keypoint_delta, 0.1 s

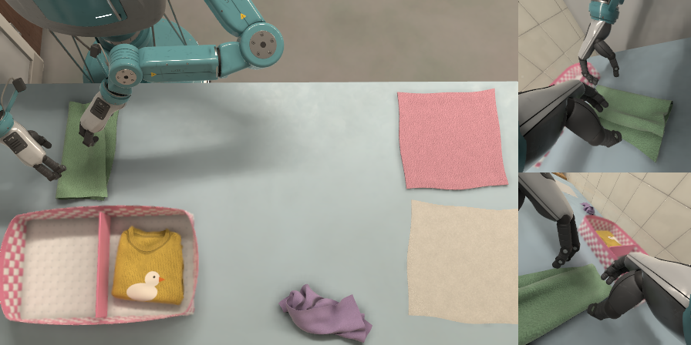R -481 1177 321, 18 98 6, 53 -5 -85, 54, tips 15 12 124, 21 81 125, 4 81 125. L -377 1177 401, -16 98 9, 56 2 83, 54, tips 15 -12 125, 21 -81 126, 4 -82 125. Base. Camera 2042, 0 97 23, 100 0 0

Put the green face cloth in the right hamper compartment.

R495508515519498496495498494t500500500i500500500m500500500 L501507489483501503498499484t500500500i500500500m500500500 B500500500
